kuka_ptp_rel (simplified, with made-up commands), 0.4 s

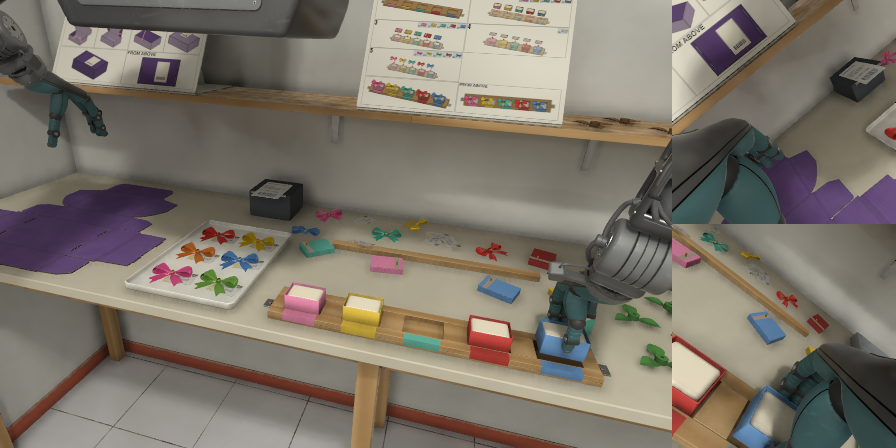R joints 25 93 -113 103 -82 -35 161, 148 -521 58, 0 -2 -100, 99 12 0, 41, tips 15 18 124, 24 74 125, 6 74 125, -10 42 56. L joints -61 0 58 138 72 -63 -42, 145 475 248, 1 -1 -100, -100 2 -1, 96, tips 15 12 123, 21 -106 124, 4 -106 125, -13 -107 122. Torso joints 527. Base. Camera -491 -363 476, 85 32 -41, 37 -93 5

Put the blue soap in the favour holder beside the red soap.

R: PTP_REL {A1 -0.49, A2 -2.15, A3 -0.31, A4 -1.71, A5 1.45, A6 -1.46, A7 -1.07}
R: GRIP(25.9)
